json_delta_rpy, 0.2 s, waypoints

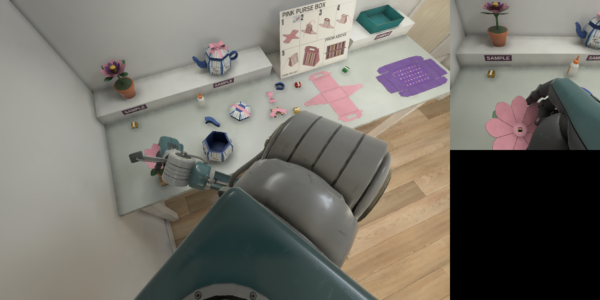R 441 -107 175, 40 34 -85, 64 -77 -1, 55, tips 15 -2 124, 15 94 125, 6 44 71, -10 41 63, -22 40 56. Base. Head -50 65. Camera 90 -49 804, 27 -32 -91, -76 -65 0

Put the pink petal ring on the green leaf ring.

{"arm": {"position": {"x": -0.1, "y": -0.3, "z": -0.4}, "rotation": {"roll": -0.9, "pitch": 1.2, "yaw": 0.0}, "grip": 0.42, "thumb": {"thumb_x": 1.0, "thumb_y": 4.0, "thumb_z": 1.0}, "index": {"index_x": 0.0, "index_y": -2.3, "index_z": 0.3}, "middle": {"middle_x": 0.0, "middle_y": 0.0, "middle_z": -0.1}, "ring": {"ring_x": -0.1, "ring_y": -0.7, "ring_z": 0.3}, "little": {"little_x": 0.3, "little_y": 0.0, "little_z": -0.1}}}
